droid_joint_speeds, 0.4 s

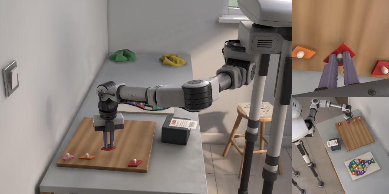R joints -63 93 100 99 89 79 39, 743 124 73, 0 0 -100, -97 -26 0, 11. Torso joints 618. Base. Camera 579 1520 851, 2 -92 -38, -100 -2 2

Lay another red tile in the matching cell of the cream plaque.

[0.36, 0.03, -0.03, 0.26, 0.02, 0.02, 0.44, 0.94, 0.000, 0.000, 0.000, 0.000]
